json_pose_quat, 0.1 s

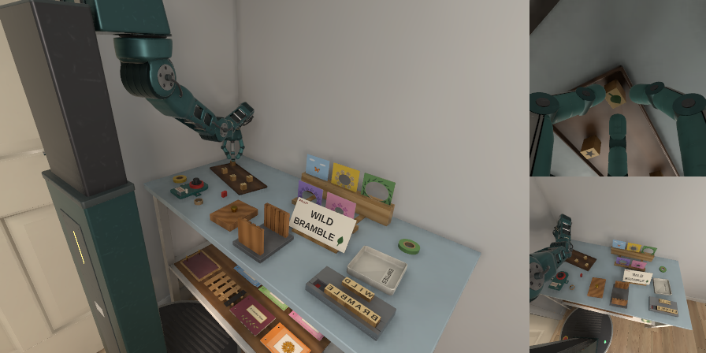R 586 212 46, 0 0 -100, 22 -98 0, 29, tips 0 -23 152, 19 11 152, -19 11 152. Camera -330 -689 538, 72 55 -42, 62 -79 2
{"arm": {"position": [0.586, 0.212, 0.046], "rotation": [0.001, -0.994, -0.112, -0.002], "gripper": 0.029, "thumb": [0.000, -0.023, 0.152], "index": [0.019, 0.011, 0.152], "middle": [-0.019, 0.011, 0.152]}}

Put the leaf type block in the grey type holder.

{"arm": {"position": [0.586, 0.212, 0.034], "middle": [-0.020, 0.012, 0.152]}}
